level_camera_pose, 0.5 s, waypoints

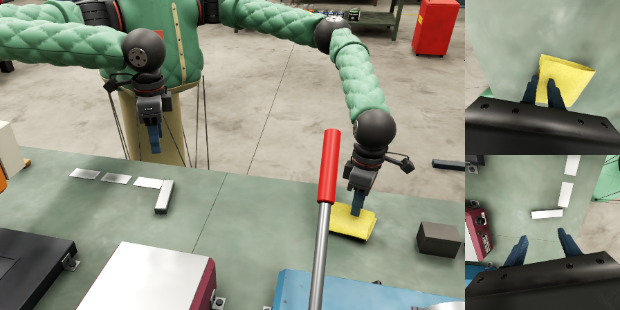R -183 445 764, 0 100 0, -11 0 99, 60. L 292 612 712, -4 100 -8, -49 -9 -87, 20. Camera 636, -1 54 84, 100 2 0
R454611441500600500489500599060 L573653428496600492451491413020

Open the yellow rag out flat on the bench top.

L572653426496600492451491413060
